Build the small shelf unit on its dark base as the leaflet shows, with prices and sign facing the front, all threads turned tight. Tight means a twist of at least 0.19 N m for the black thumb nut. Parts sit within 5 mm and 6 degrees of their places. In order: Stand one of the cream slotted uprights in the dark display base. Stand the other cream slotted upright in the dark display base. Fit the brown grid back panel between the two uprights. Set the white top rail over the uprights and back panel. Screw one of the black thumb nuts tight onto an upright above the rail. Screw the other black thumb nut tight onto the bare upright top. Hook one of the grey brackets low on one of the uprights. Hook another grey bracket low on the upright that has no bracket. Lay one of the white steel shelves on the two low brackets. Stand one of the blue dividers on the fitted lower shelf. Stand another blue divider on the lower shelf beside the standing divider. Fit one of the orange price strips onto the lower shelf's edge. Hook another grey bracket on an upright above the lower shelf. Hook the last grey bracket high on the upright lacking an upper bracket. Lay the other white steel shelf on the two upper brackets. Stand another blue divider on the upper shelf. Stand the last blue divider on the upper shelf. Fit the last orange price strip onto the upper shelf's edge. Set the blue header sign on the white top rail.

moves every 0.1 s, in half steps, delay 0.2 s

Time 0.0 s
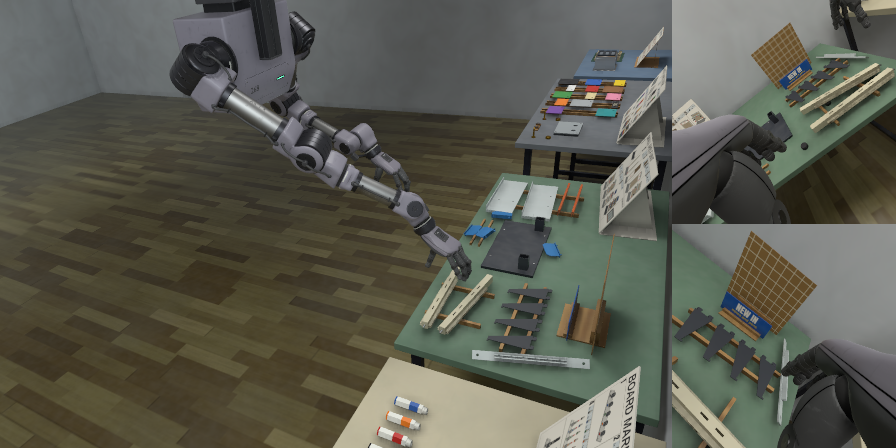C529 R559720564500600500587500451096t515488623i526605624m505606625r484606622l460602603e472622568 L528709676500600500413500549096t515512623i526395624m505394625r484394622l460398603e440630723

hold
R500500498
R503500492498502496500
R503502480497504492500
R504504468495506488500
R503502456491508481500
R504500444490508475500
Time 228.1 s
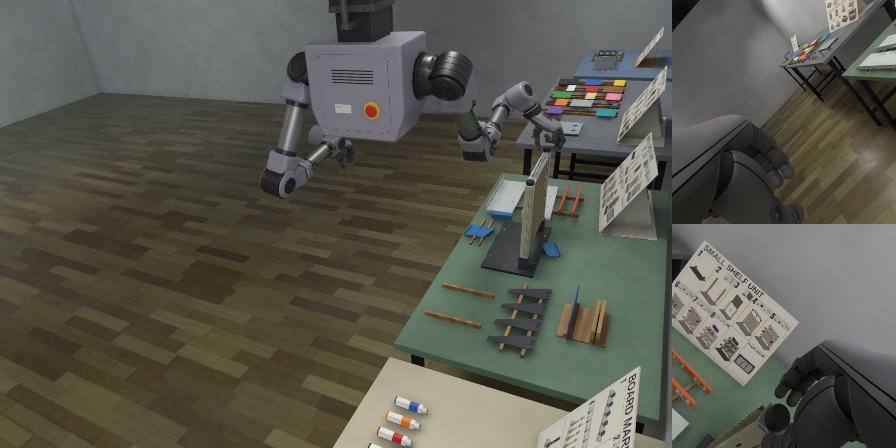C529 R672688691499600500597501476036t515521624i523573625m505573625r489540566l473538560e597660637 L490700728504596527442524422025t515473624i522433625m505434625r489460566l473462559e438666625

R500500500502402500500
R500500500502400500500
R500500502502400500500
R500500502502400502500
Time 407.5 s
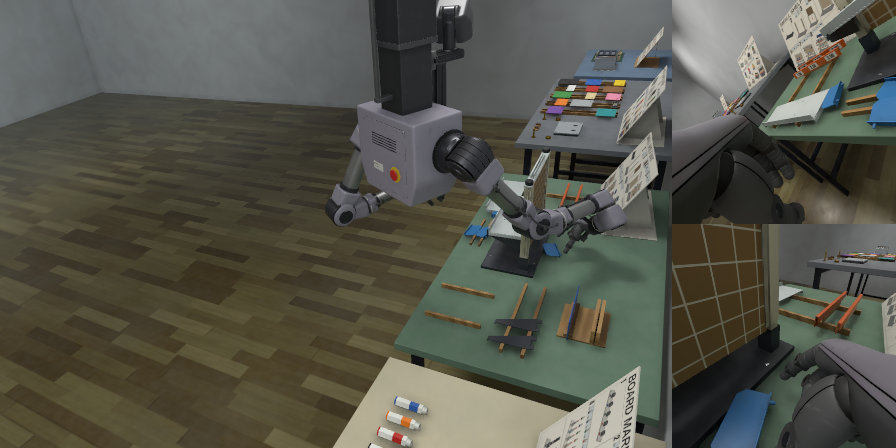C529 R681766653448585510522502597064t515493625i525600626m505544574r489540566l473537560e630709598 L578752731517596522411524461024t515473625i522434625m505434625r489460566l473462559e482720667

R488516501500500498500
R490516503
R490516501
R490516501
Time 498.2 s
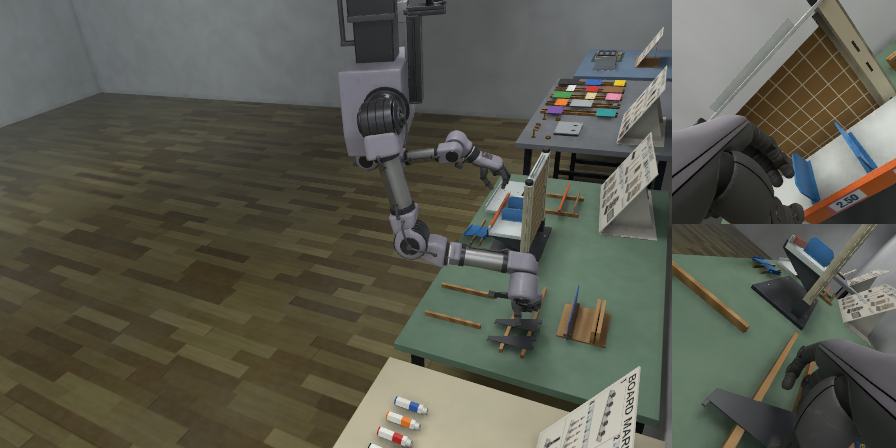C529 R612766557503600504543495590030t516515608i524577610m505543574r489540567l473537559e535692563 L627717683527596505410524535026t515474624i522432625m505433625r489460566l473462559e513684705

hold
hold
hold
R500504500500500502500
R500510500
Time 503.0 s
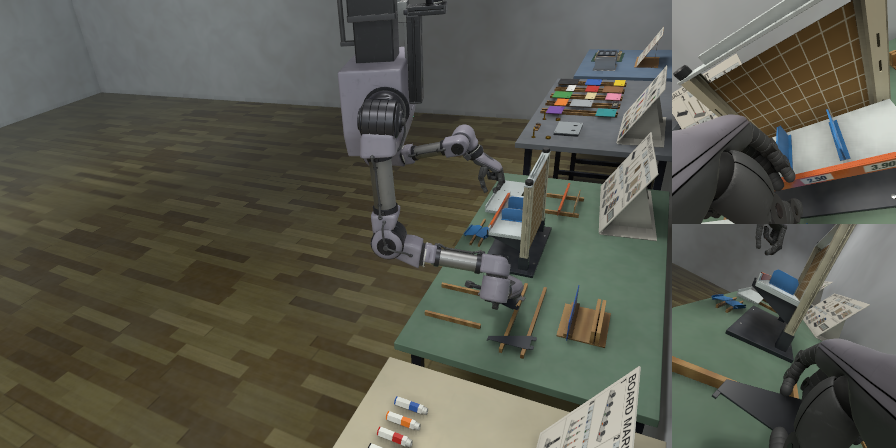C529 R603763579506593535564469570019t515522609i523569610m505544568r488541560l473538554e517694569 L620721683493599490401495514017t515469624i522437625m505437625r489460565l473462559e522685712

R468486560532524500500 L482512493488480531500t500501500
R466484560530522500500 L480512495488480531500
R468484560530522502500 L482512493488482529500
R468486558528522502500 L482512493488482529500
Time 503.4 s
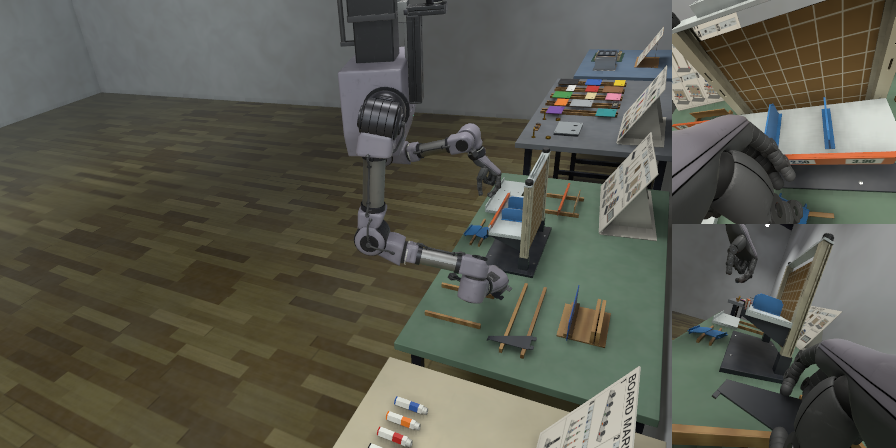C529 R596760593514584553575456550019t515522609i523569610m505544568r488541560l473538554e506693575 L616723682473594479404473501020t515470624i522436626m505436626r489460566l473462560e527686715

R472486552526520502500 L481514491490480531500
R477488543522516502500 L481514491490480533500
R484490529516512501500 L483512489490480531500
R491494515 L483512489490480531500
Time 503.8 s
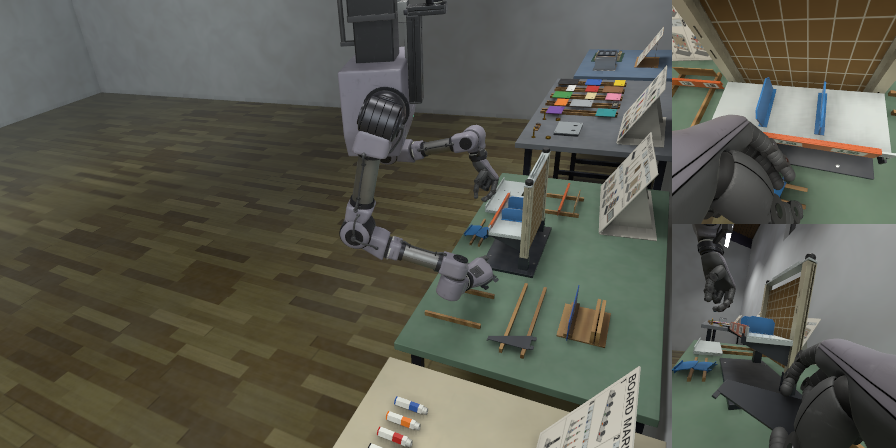C529 R590756606522572566582449528019t515522609i523569610m505544568r488541560l473538554e496691583 L611726680457584466413452491020t515471624i522436626m505436626r489460566l473462560e532686717

L481512489490480531500
L481512487490482531500
L481512487492480532500
L479512486492480532500
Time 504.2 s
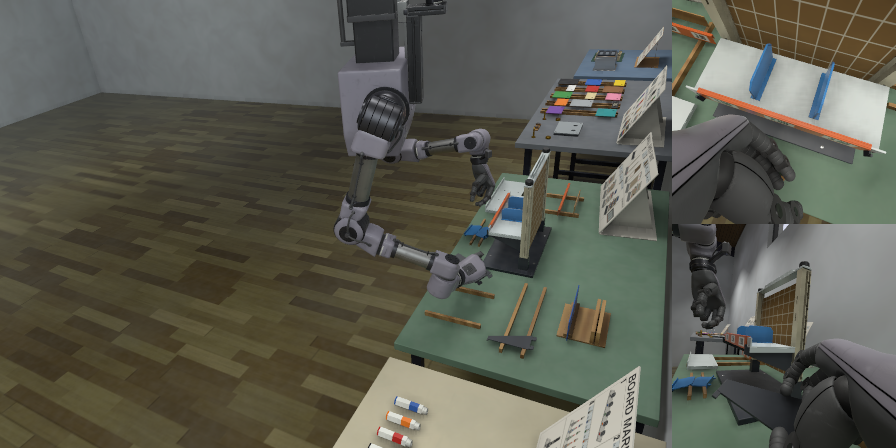C529 R588755610525567570583448520019t515522609i523569610m505544568r488541560l473538554e493690585 L606728677445569453428432484020t515471624i522436626m505436626r489460566l473462560e536685719

R500500500 L479512486492480534500
L481510487492482534500
L483510487492482532500
L481510485492482532500
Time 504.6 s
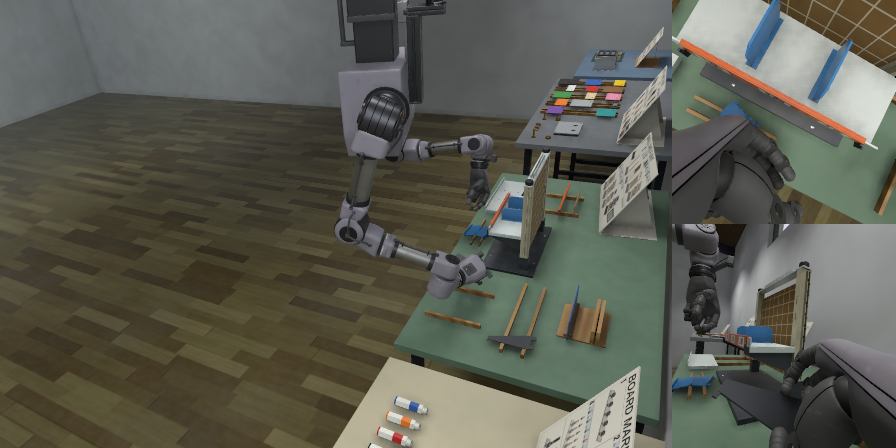C529 R588755610525567570583448520019t515522609i523569610m505544568r488541560l473538554e493690585 L602730673438552441449416480020t515471624i522436626m505436626r489460566l473462560e538685720

L479510485494482534500
L481508485494482534500
L481508485494480532500
L481508485494482532500
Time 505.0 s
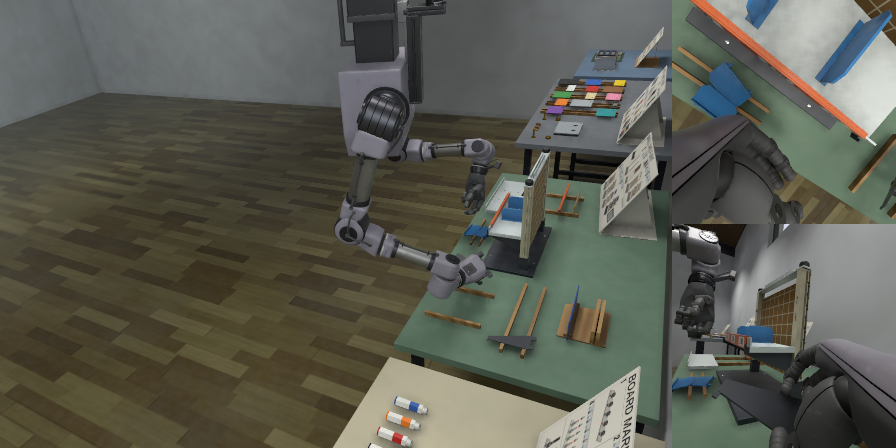C529 R588755610525567570583448520019t515522609i523569610m505544568r488541560l473538554e493690585 L597731670437533430474406479020t515471624i522436626m505436626r489460566l473462560e540686720

L481508483492482534500
L481506481492482534500
L481506483494482532500
L481506483494482532500
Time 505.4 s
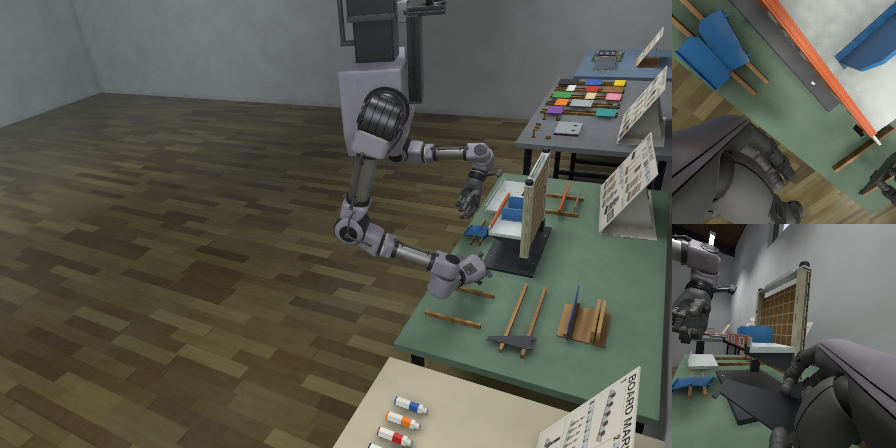C529 R588755610525567570583448520019t515522609i523569610m505544568r488541560l473538554e493690585 L594732666442514420500402482020t515471624i522436626m505436626r489460566l473462560e541686719

L481506481494482534500
L481506481494484534500
L481506481494484534500
L483506481494482534500
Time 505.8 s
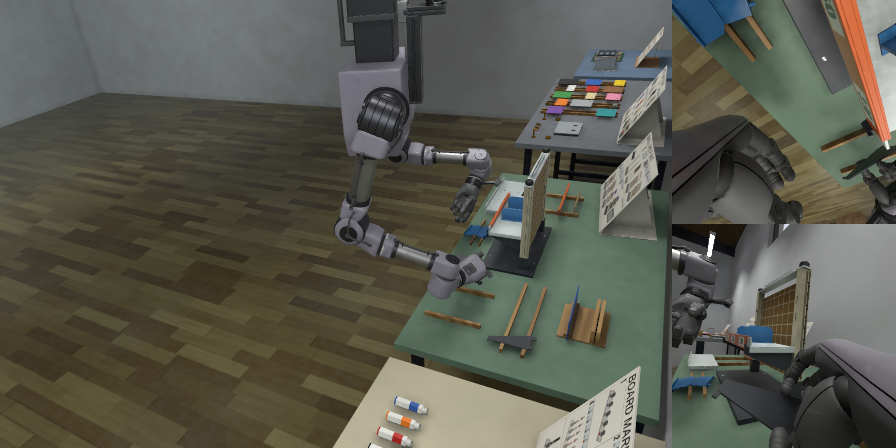C529 R588755610525567570583448520019t515522609i523569610m505544568r488541560l473538554e493690585 L590733662452497413526404489020t515471624i522436626m505436626r489460566l473462560e541686719

L483506481494482534500
L483506479492484534500
L483506479492484532500
L483506479494484534500
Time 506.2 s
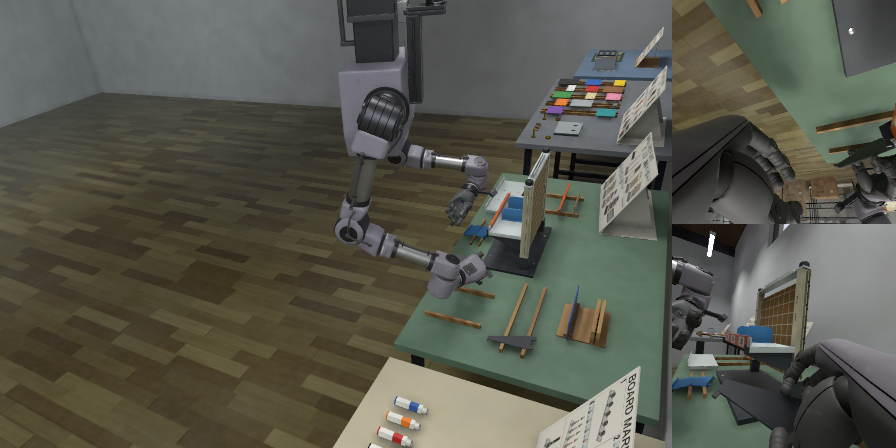C529 R588755610525567570583448520019t515522609i523569610m505544568r488541560l473538554e493690585 L587733657466482408550414498020t515471624i522436626m505436626r489460566l473462560e540687717

L483506481494484534500
L483504479494484534500
L484504477494482534500
L483506479494482534500
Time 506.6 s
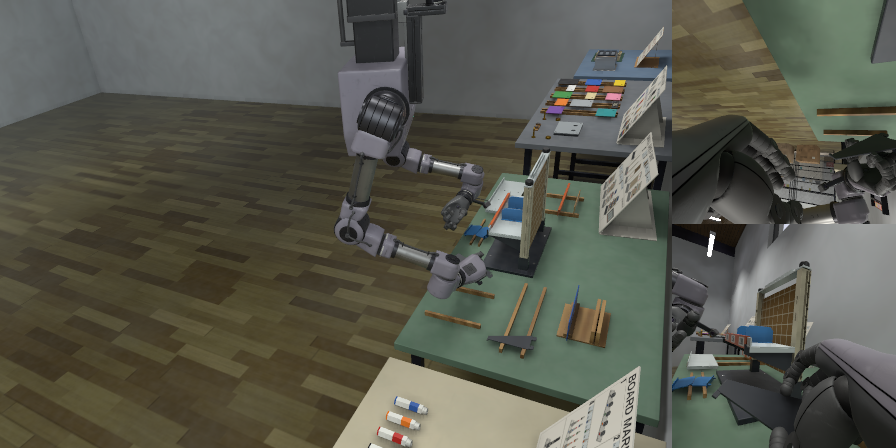C529 R588755610525567570583448520019t515522609i523569610m505544568r488541560l473538554e493690585 L584734653483471406569428510020t515471624i522436626m505436626r489460566l473462560e538688714

L485506481492484534500
L485506479492484534500
L486506477492484534500
L484506477494484534500
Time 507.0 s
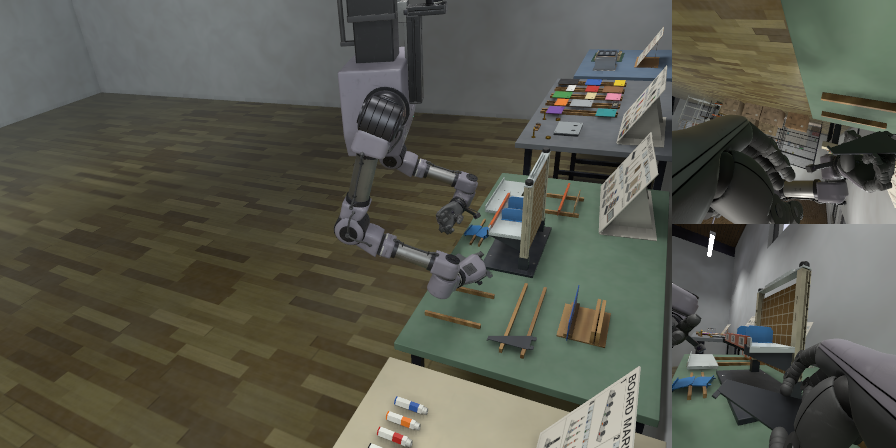C529 R588755610525567570583448520019t515522609i523569610m505544568r488541560l473538554e493690585 L581735648503464407583449523020t515471624i522436626m505436626r489460566l473462560e535688712

L484508477494484534500
L485508479492484534500
L485508479492484535500
Ri499495498l500500501 L486508477492484535500
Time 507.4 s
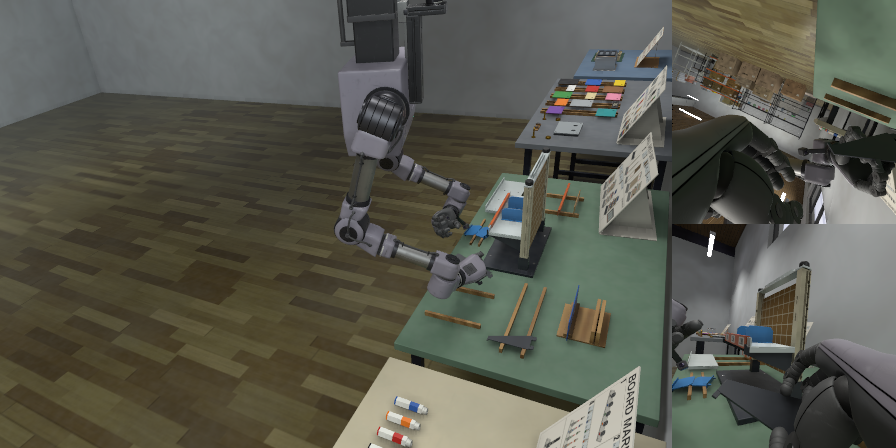C529 R588755610525567570583448520019t515522609i523569610m505544568r488541560l473538554e493690585 L579736643523463410589472535020t515471624i522436626m505436626r489460566l473462560e531689709

L486508477492484534500
L486508477492484534500
L485508479492484534500
L488508477492484534500
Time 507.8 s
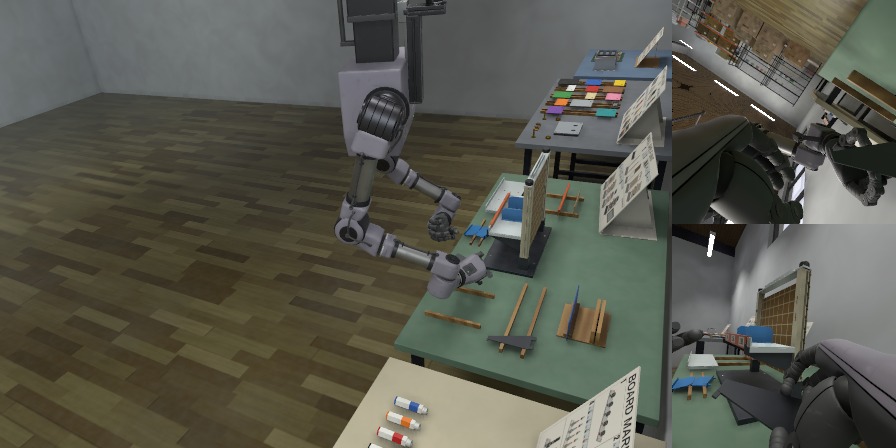C529 R588755610525567570583448520019t515522609i523569610m505544568r488541560l473538555e493690585 L576738639543466416588497547020t515471624i522436626m505436626r489460566l473462560e527689705

L487508479492486534500
L488510477492484535500
L487510479492484534500
L488510477492484534500
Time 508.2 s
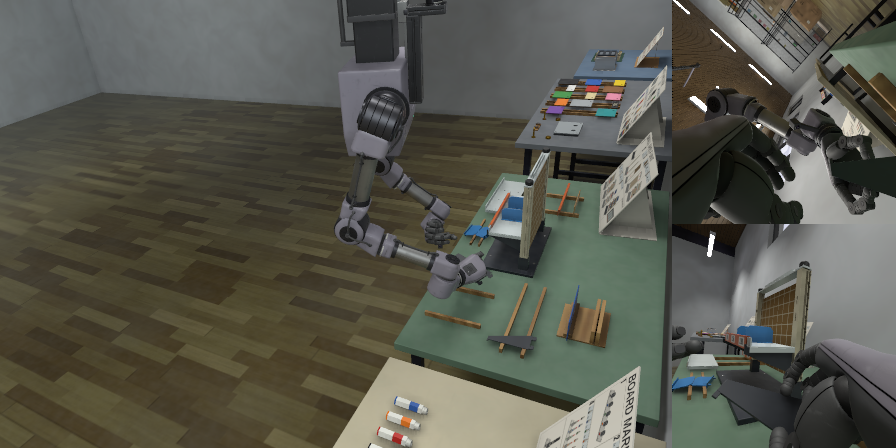C529 R588755610525567570583448520019t515522609i523569610m505544568r488541560l473538555e493690585 L574740634560474424580522556020t515471624i522436626m505436626r489460566l473462560e522689701

L489510479492486534500
L491508479492486534500
L491510479492484534500
L492510477490484533500
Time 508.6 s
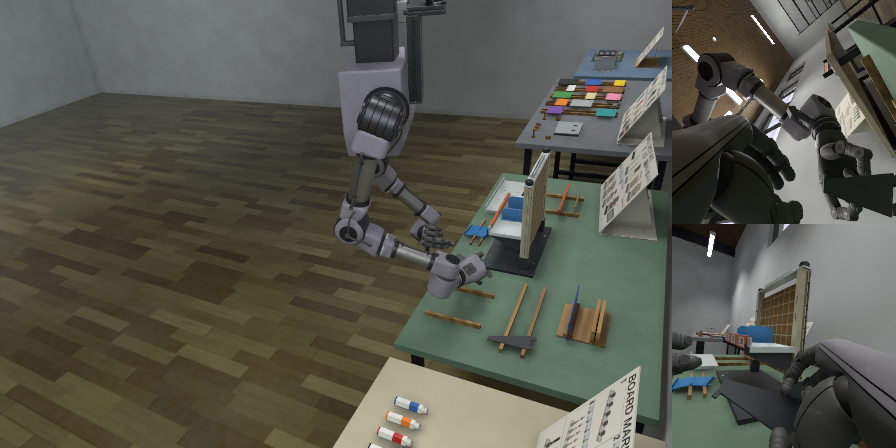C529 R588755610525567570583448520019t515522609i523569610m505544568r488541560l473538555e493690585 L572743630573486433565544562020t515471624i522436626m505436626r489460566l473462560e517688696

L493510479490484531500
L495510482490484531500
L497510484492486530500
L499506486494490524500
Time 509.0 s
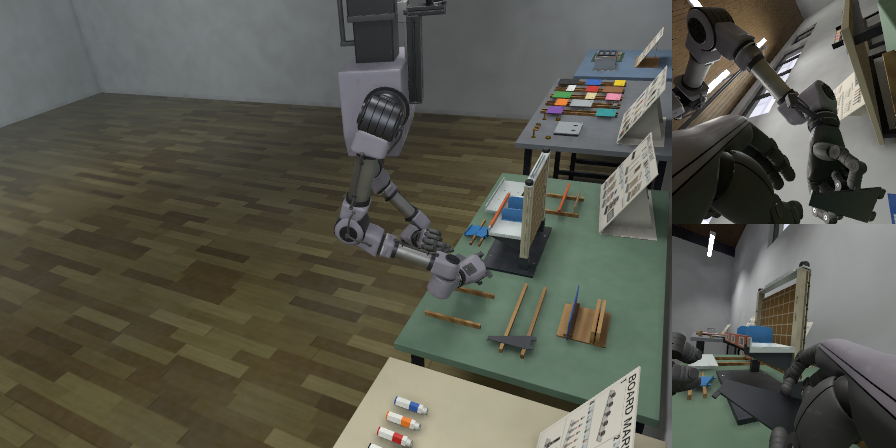C529 R588755610525567570583448520019t515522609i523569610m505544568r488541560l473538555e493690585 L571745626582501443545562565020t515471624i522436626m505436626r489460566l473462560e512687692

L499504490495492516500
L498502496497496508500
hold
L500500500500500500500
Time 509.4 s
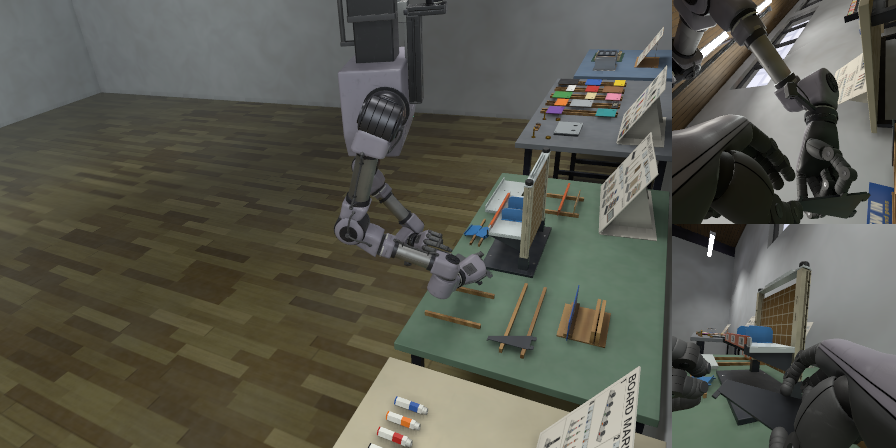C529 R588755610525567570583448520019t515522609i523569610m505544568r488541560l473538555e493690585 L571747623585513449527571564020t515471624i522436626m505436626r489460566l473462560e509686688

hold
hold
L506500498
L512502495
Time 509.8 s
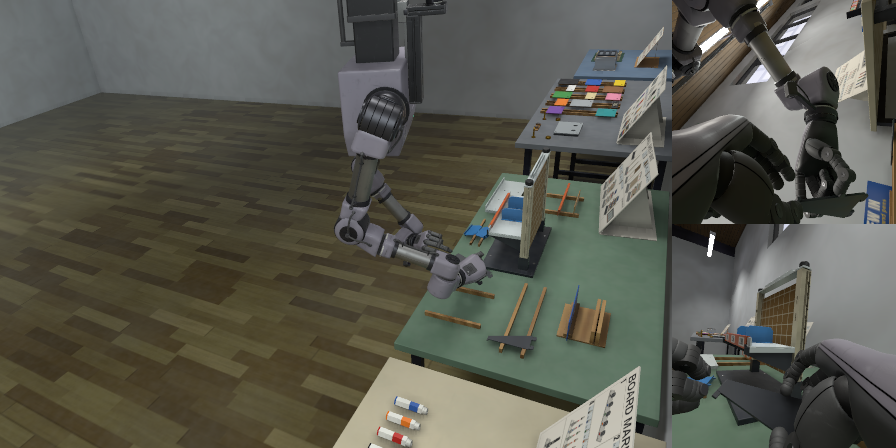C529 R588755610525567570583448520019t515522609i523569610m505544568r488541560l473538555e493690585 L571748623585514450526572564020t515471624i522436626m505436626r489460566l473462560e509685688

L519502491
L521504489498502500500
L521504489
L521504489
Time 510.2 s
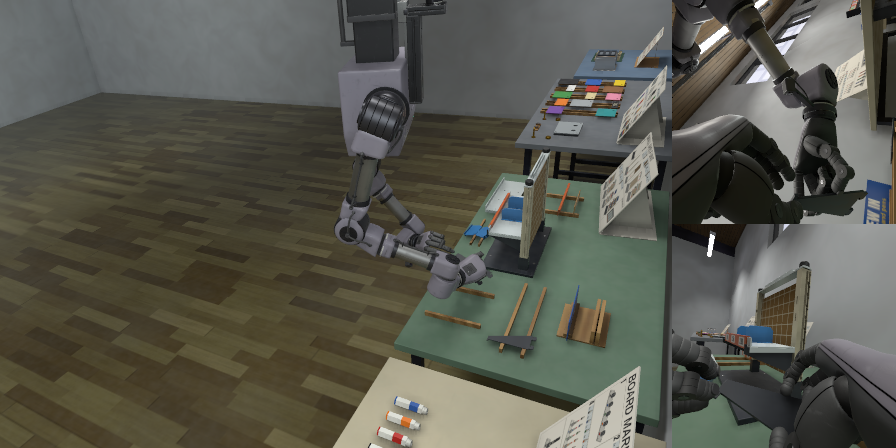C529 R588755610525567570583448520019t515522609i523569610m505544568r488541560l473538555e493690585 L573748622585514450526572564020t515471624i522436626m505436626r489460566l473462560e510686687

L519502489
L517502491
L515502491
L513504491
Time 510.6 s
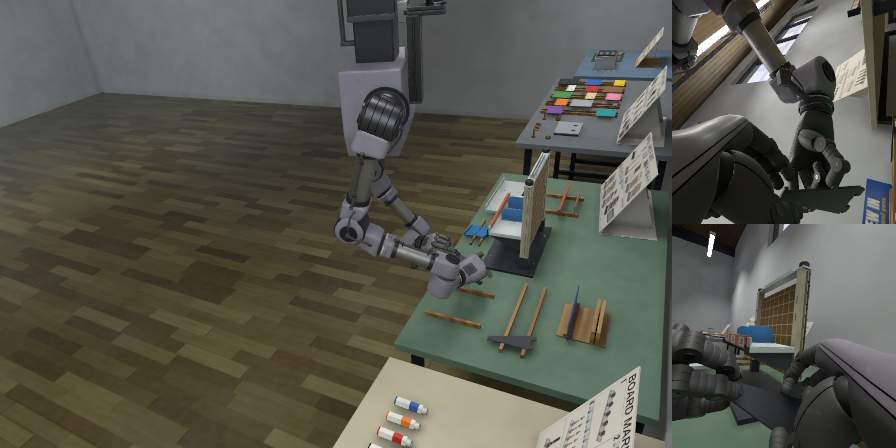C529 R588755610525567570583448520019t515522609i523569610m505544568r488541560l473538555e493690585 L577749620585513449527573563020t515471624i522436626m505436626r489460566l473462560e514688686

L511502493
L508500497
L504500498
hold
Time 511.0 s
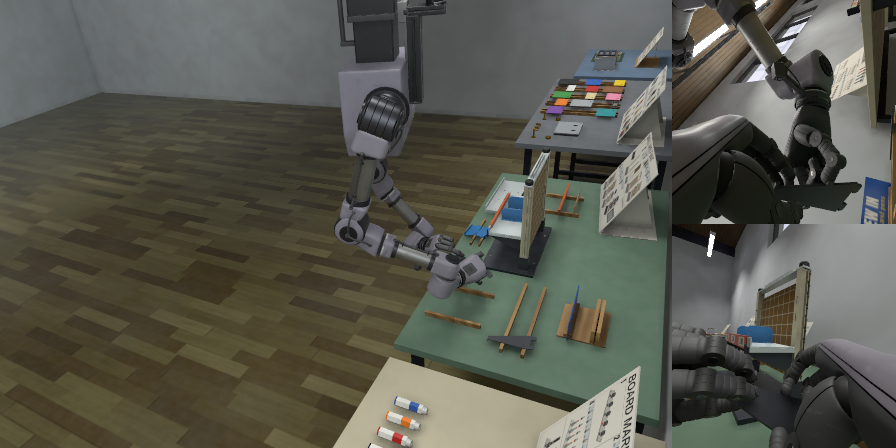C529 R588755610525567570583448520019t515522609i523569610m505544568r488541560l473538555e493690585 L580749618585513449527573563020t515471624i522436626m505436626r489460566l473462560e516689685

hold
Lt500498500i500503500m500502500
Lt500495500i499506500m500506500
Lt500495500i499506500
Lt500495500i499506500m500506500
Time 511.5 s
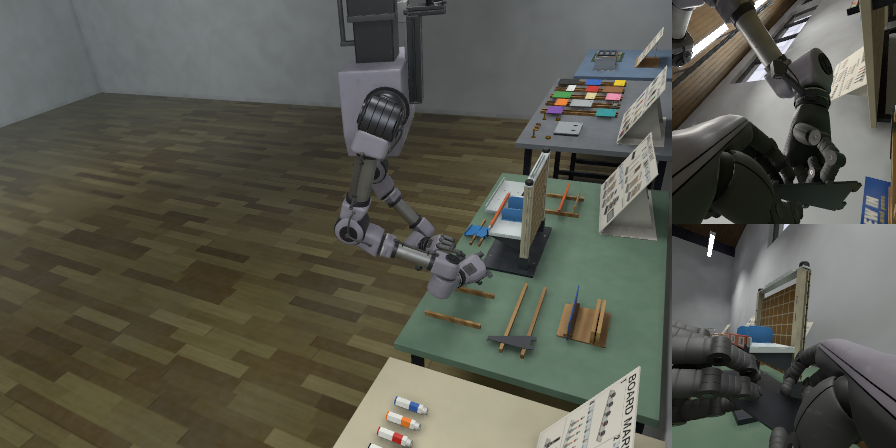C529 R588755610525567570583448520019t515522609i523569610m505544568r488541560l473538555e493690585 L580749618585514449527573563019t515470624i522436626m505436626r489460566l473462560e516689684

Lt500495500i499506500m500506500
Lt500496500i499507500m500506500
Lt500495500m500506499
Lt500495500
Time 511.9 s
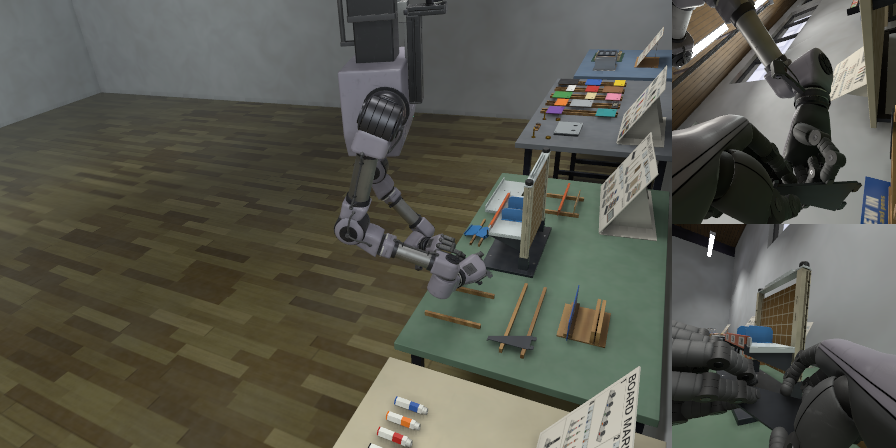C529 R588755610525567570583448520019t515522609i523569610m505544568r488541560l473538555e493690585 L580749618585514449527573563006t515464624i521444626m505444626r489460566l473462560e516689684

Lt501489496i499508497m500505497r500500499l500500499
Lt503477490i499514494m500510494r500500497l500500497
Lt505468483i498519491m500515491
Lt504469484r500500497l500500497
Li498519491m500515491r500500497l500500498
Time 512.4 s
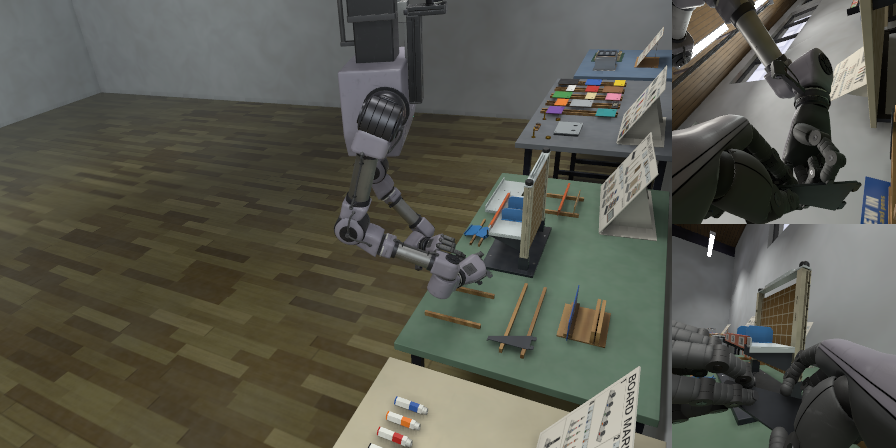C529 R588755610525567570583448520019t515522609i523569610m505544568r488541560l473538555e493690585 L580749618585514449527573563000t515461624i521448626m505448625r489460564l473462558e516689684

Lt505470485r500500497l500500498
Lr500500497l500500498
Rt501503499i500496498
Rt500501500i500499500 Lm500515492r500499497l500499498
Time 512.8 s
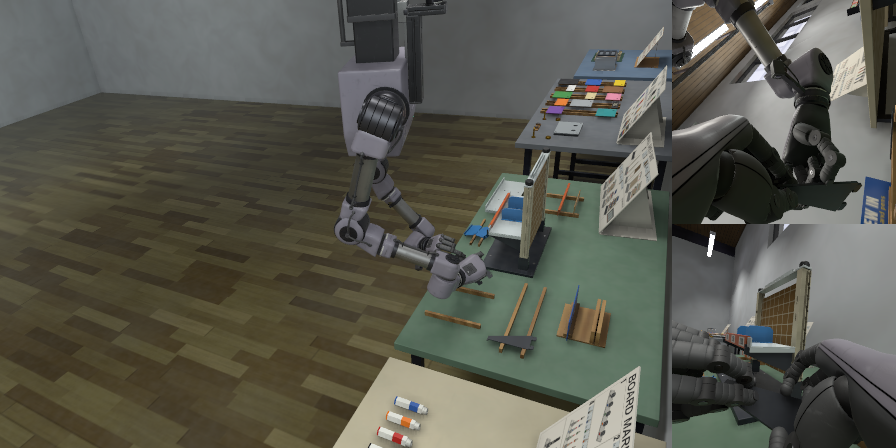C529 R588755610525567570583448520019t515522609i523569610m505544568r488541560l473538555e493690585 L580749618585513449527573563000t514460624i521448626m505448625r489460561l473462555e516689684

Rt500499500i500501500
hold
Rt500499500i500502500 Lr500499498l500499498
Rt500499500
Rt500496501i501503500
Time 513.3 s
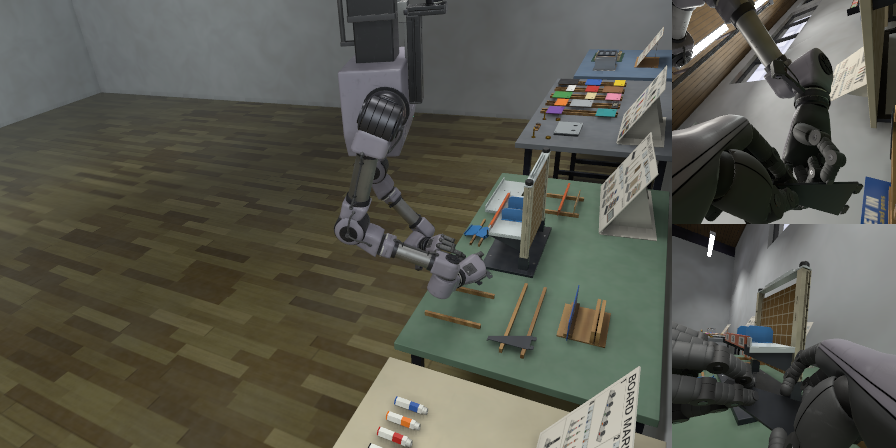C529 R588755610525567570583448520020t516521609i523569610m505544568r488541560l473538555e493690585 L580749618585513449527573563000t515460624i521448626m505449625r488459557l473461553e516689684

Rt500492501i501507500m500500502r500499502l500500501
Rt500492500i501506499m500500504r500499504l500499503
Rt500498498m500500505r500499504l500499503
Rm500500504r500500503l500500503
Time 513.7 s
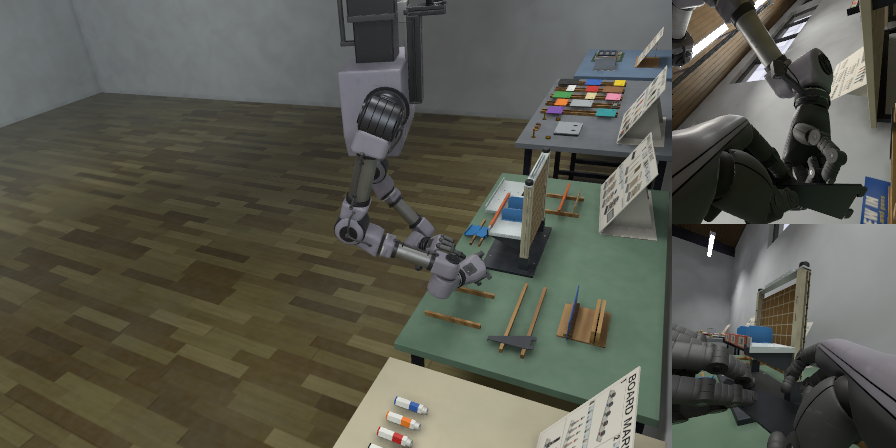C529 R588755610525567570583448520026t515517610i523573611m505544568r488541561l473538555e493690585 L580749618585514449527573563000t515460624i521448626m505449625r488458556l472460551e516689684

R498498496t500503499r500500502
R497494492t500501500l500500501
R495486486m500500501
R493482481
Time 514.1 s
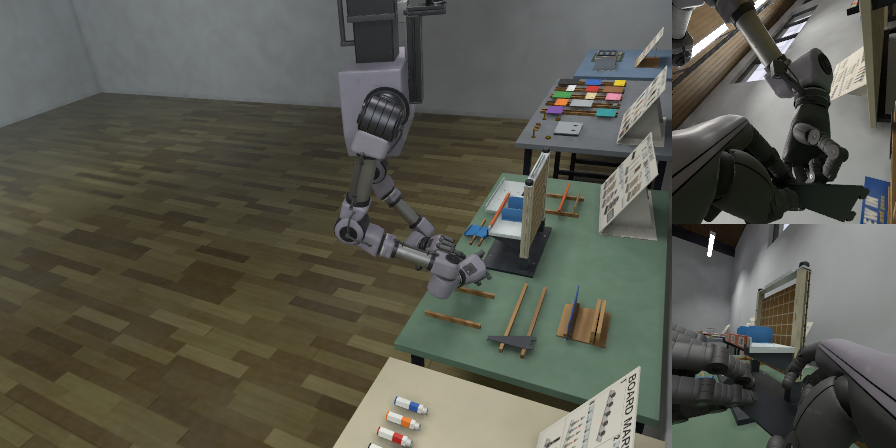C529 R588754610525567570583448520030t516515608i524577610m505543573r489540565l473538559e493690585 L580749618585514449527572564000t515460624i521448626m505449625r488458556l472460551e516689684

R494478477
R492476475
R492478477
R493482481
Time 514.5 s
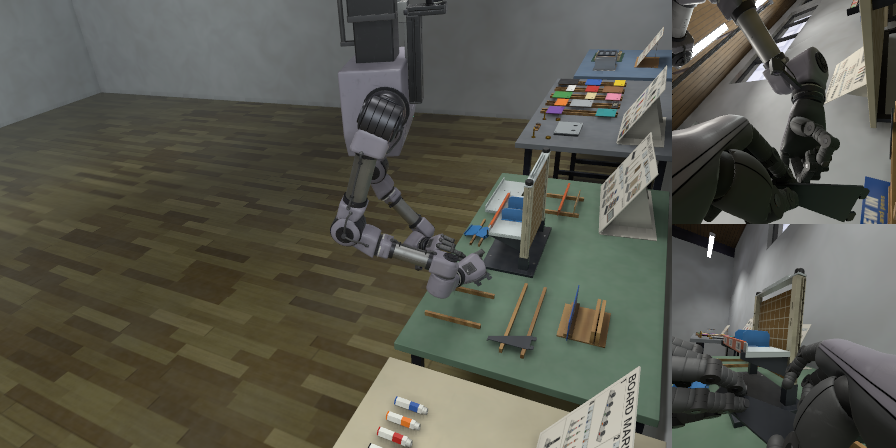C529 R587751606525567570583448520030t516516608i524577610m505543574r489540566l473538559e490689582 L580749618585514449527573564000t515460624i521448626m505449625r488458556l472460551e516689684

hold
hold
R500500500
hold
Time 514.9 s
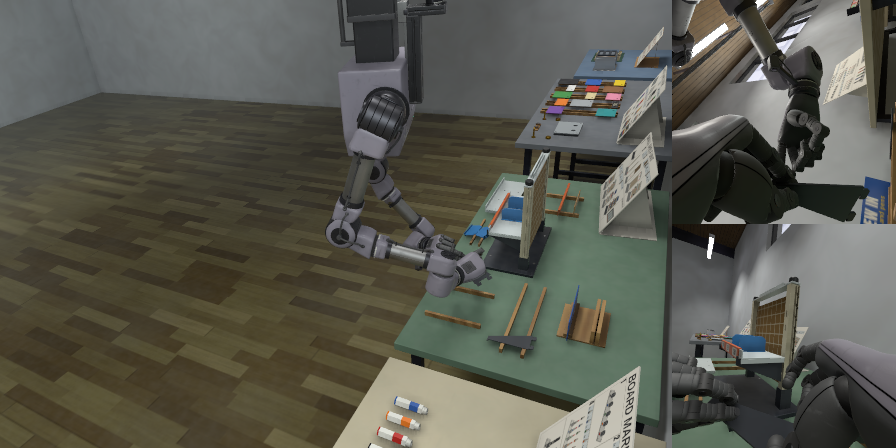C529 R585747602525567570583448520030t516516608i524577610m505543574r489540566l473538559e487688579 L580749618585514449527573563000t515460624i521448626m505449625r488458556l472460551e516689684

hold
hold
R503494488496504502500 L503500508504504494500
R506488474490508503500 L505498516509508491500
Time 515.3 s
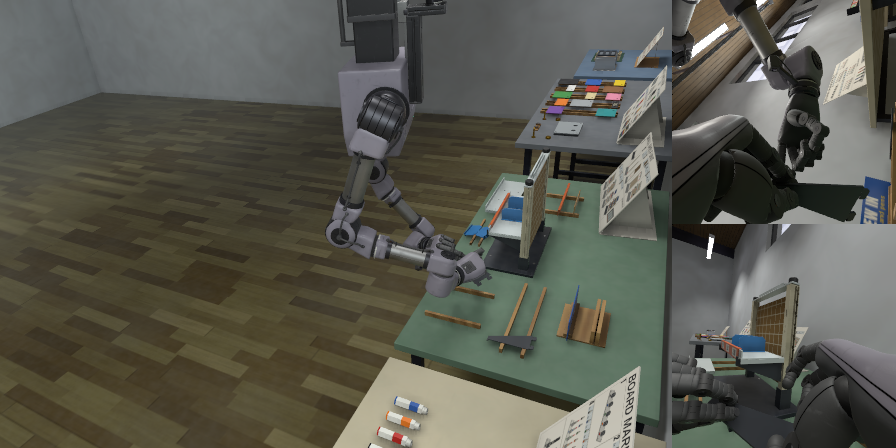C529 R585747602525567570583448520030t516516608i524577610m505543574r489540566l473538559e487688579 L580749618585514449527573564000t515460624i521448626m505449625r488458556l472460551e516689684

R507480460482512505500 L508496525513512485500
R510472447477518506500 L510494531517514483500
R511466435473522508500 L512494535521516479500
R511464427471522510500 L511494539524518478500
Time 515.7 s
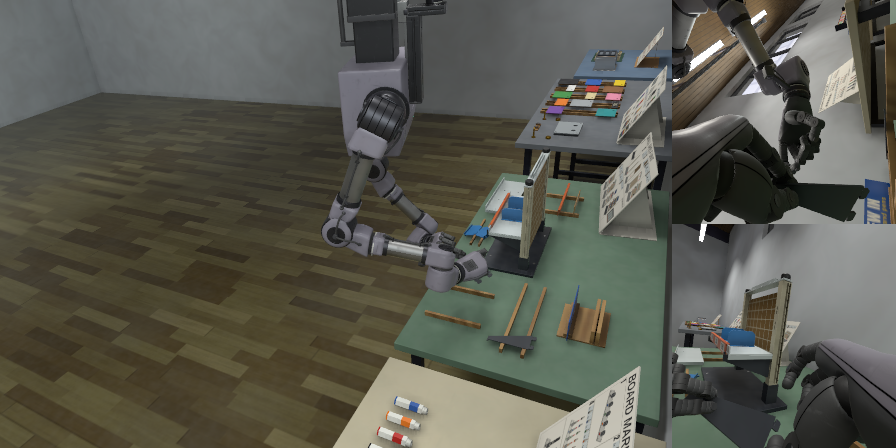C529 R587744595528574561586452519030t516516608i524577610m505543574r489540566l473538559e484687579 L582749621582511444537565567000t515460624i521448626m505449625r488458556l472460551e517689688

R509462422471522510500 L511494539524518478500
R510460418471524510500 L511494539524518478500
R506462420471524508500 L507494537524518478500
R504460416469526508500 L507494539524518478500
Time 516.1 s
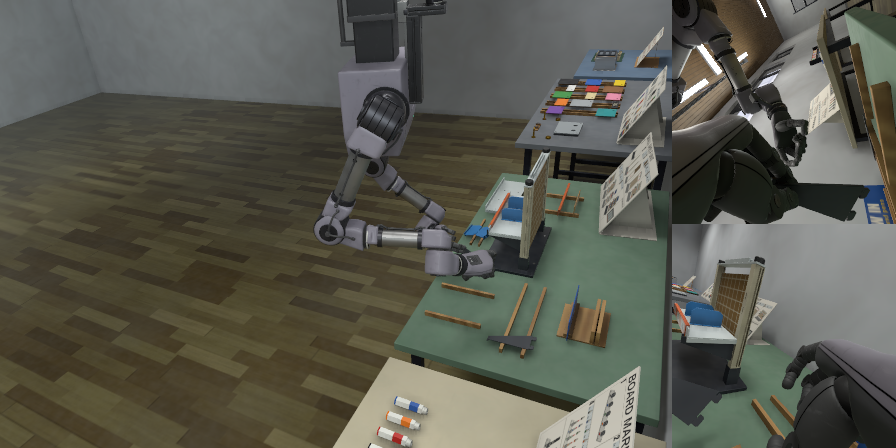C529 R589737579530586541592462513030t516516608i524577610m505543574r489540566l473538559e479685579 L584747629576508436554546570000t515460624i521448626m505448625r488458556l472460551e517688697

R504460418469526508500 L509496539523518480500
R502460418469524508500 L509498537525518480500
R502460416469524508500 L511496539526518478500
R500462418469526508500 L509496539526518478500
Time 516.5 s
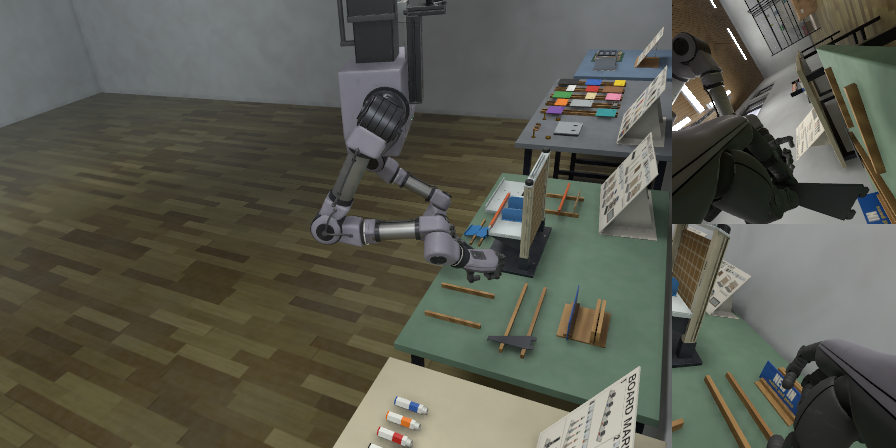C529 R589729561530594517595469504030t516516608i524577610m505543574r489540566l473538559e477683578 L585746637568509427570524568000t515460624i521448626m505449625r488458556l472460551e518686705

R499464424472526506500 L509498539525518480500
R499466432476522506500 L511498541525518480500
R500474444480518505500 L513498539525518480500
R501482460484514503500 L515498539525516480500
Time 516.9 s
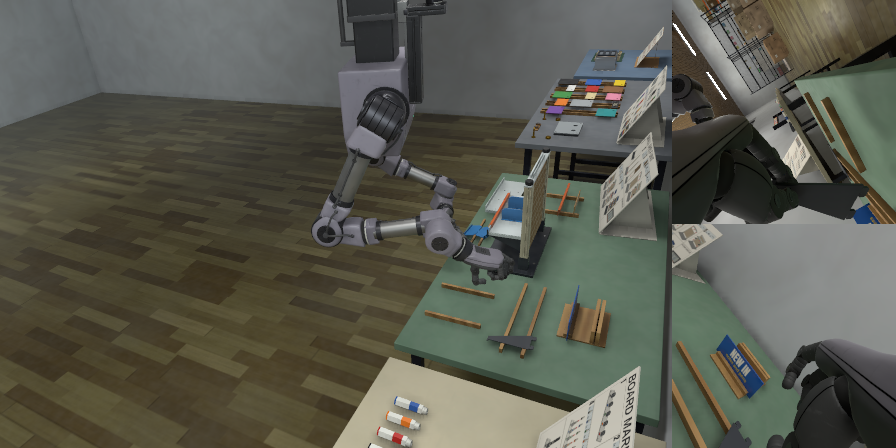C529 R589721543526596493596474492030t516516608i524577610m505543574r489540566l473538559e477684575 L587746645559514420580499560000t515460624i521448626m505449625r488458556l472460551e519684713

R499492480 L517500543525516480500
L517500545527516480500
R500500498 L521500544527516480500
L523500544527516480500
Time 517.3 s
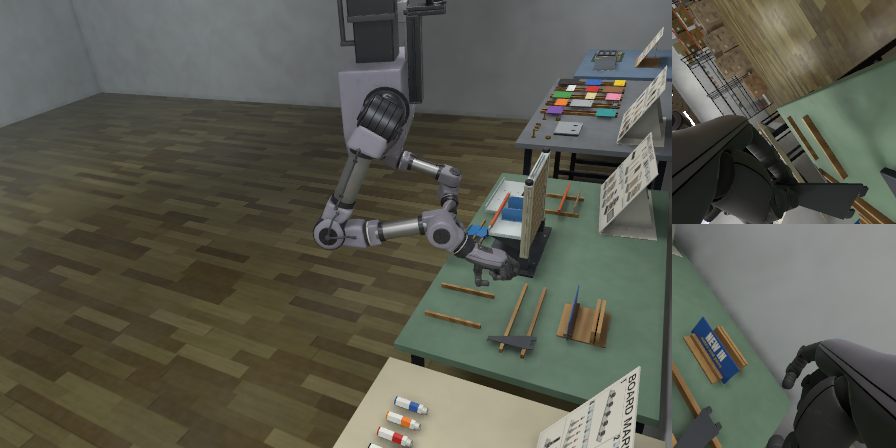C529 R589717536523596482596475487030t516516608i524577610m505543574r489540566l473538559e478684572 L590746654551521417585476546000t515460624i521448626m505449625r488458556l472460551e522681720

L527498544527516480500
L529498546527514480500
L531500546527512480500
L535500549529512480500
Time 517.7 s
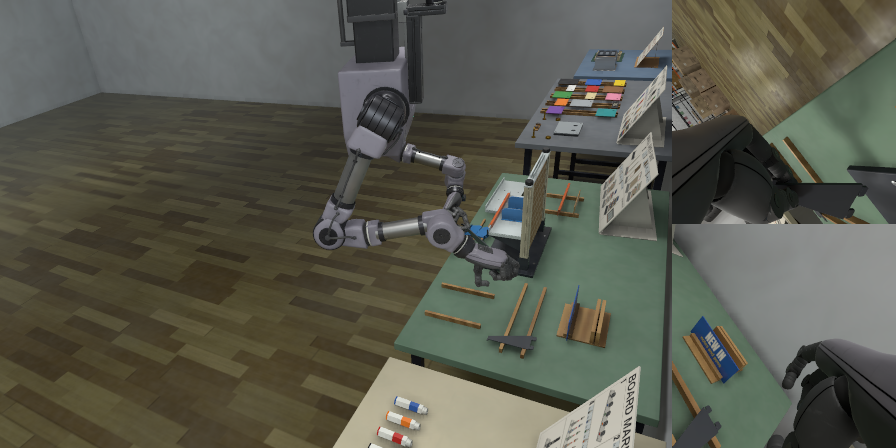C529 R589717536523596482596475487030t516516608i524577610m505543574r489540566l473538559e478684572 L595746663545531416585456529000t515460624i521448626m505449625r488458556l472460551e525679727

L539500551529512480500
L543498551530512478500
L545498551529512480500
L549498551531510480500
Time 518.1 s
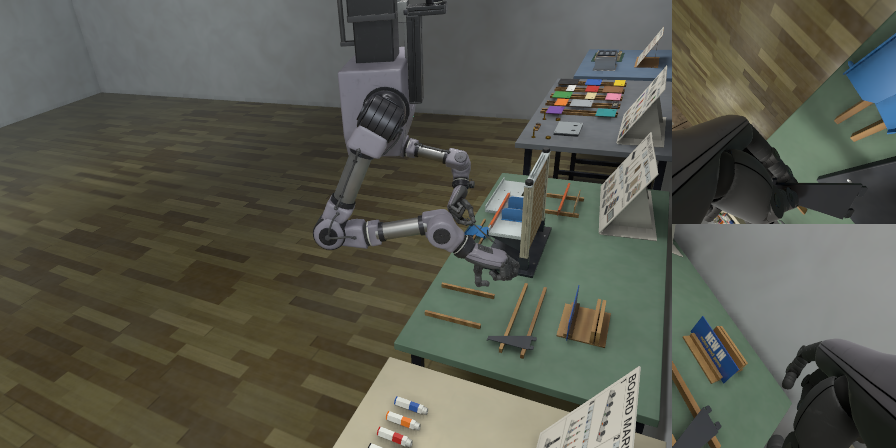C529 R589717536523596482596475487030t516516608i524577610m505543574r489540566l473538559e479684572 L602747674542542420579440510000t515460624i521448626m505449625r488458556l472460551e528677731

L552498554531508480500
L554498556531508480500
L552498554529506482500
L549498548527506484500
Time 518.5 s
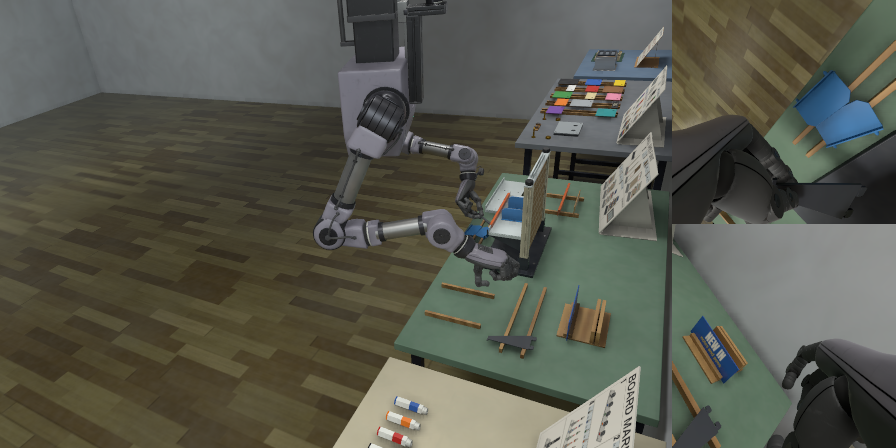C529 R589717535523596482596475487030t516516608i524577610m505543574r489540566l473538559e479684572 L613747686543553427569428489000t515460624i521448626m505449625r488458556l472460551e533676734

L541498539523504486500
L530500530517502489500
L517500515
L506500504
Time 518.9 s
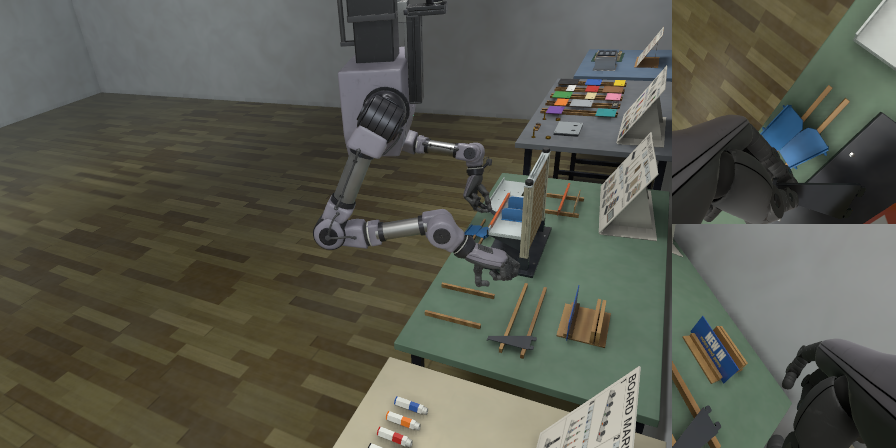C529 R589717536523596482596475487030t516516608i524577610m505543574r489540566l473538559e479684572 L623747695547560435560425473000t515460624i521448626m505449625r488458556l472460551e537677733

hold
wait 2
B500499499
B496496495
B489490486
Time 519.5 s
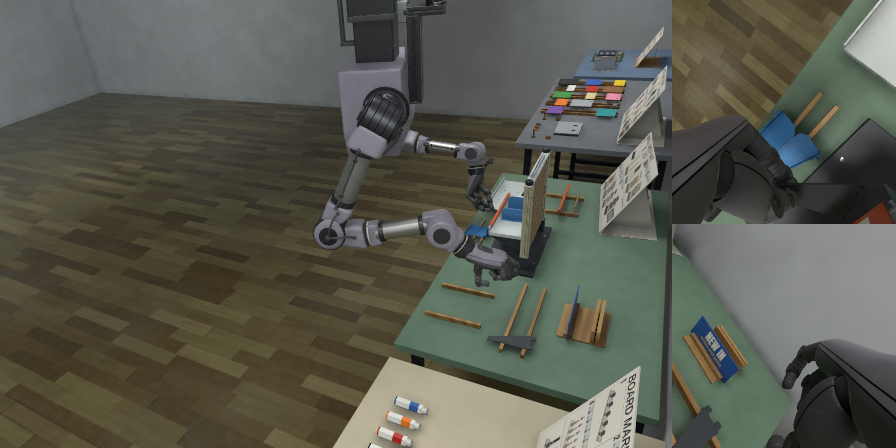C529 R589717536523596482596475487030t516516608i524577610m505543574r489540566l473538559e479684572 L624747697548561437559424472000t515460624i521448626m505449625r488458556l472460551e538677733

B479482475
B471474465
B464468457
B458464450
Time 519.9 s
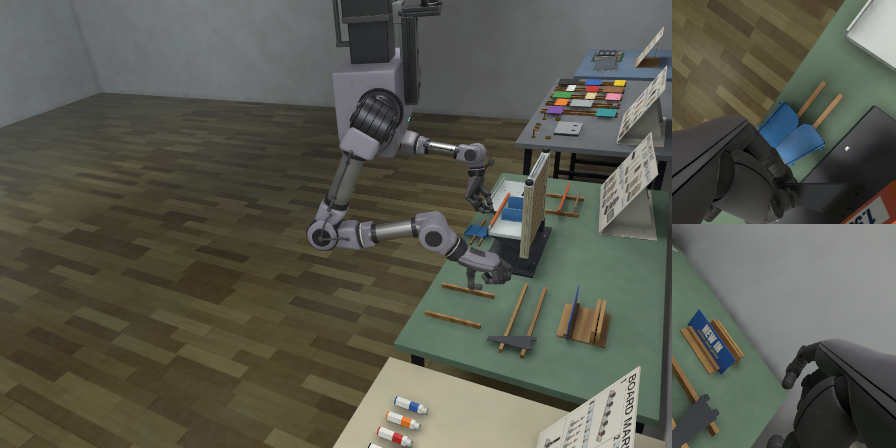C529 R581717531522596481595475484030t516516608i524577610m505543574r489540566l473538559e471685571 L622746690545561435558424469000t515460624i521448626m505449625r488458556l472460551e537677730

B453461445
B449458440
B448456438
B448456438
